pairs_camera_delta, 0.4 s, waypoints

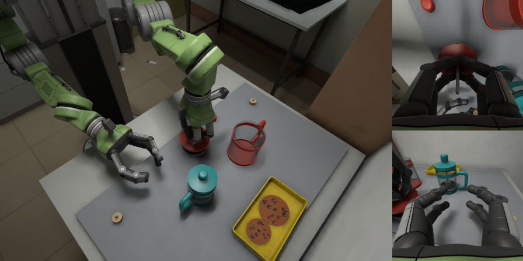R -114 93 563, 81 58 -9, -54 67 -51, 36, tips 18 -26 147, 18 26 147, -18 26 147, -18 -26 147. L -3 10 638, -4 58 81, 51 71 -49, 0, tips 19 8 143, 18 -1 142, -18 -4 141, -18 5 142. Base. Camera 600, 4 -59 -81

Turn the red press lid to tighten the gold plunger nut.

R: position x=+0 y=+0 z=+0 grip=-1 thumb thumb_x=+0 thumb_y=+0 thumb_z=+0 index index_x=+0 index_y=+0 index_z=+0 middle middle_x=+0 middle_y=+0 middle_z=+0 ring ring_x=+0 ring_y=+1 ring_z=+0 | L: position x=+0 y=+0 z=+0 rotation rx=+1.8 ry=-31.0 rz=-43.5 thumb thumb_x=+0 thumb_y=-1 thumb_z=-1 index index_x=+0 index_y=+4 index_z=-2 middle middle_x=+0 middle_y=+3 middle_z=-2 ring ring_x=+0 ring_y=-3 ring_z=-2 | base forward=+0 left=+0 turn_left=+0.0
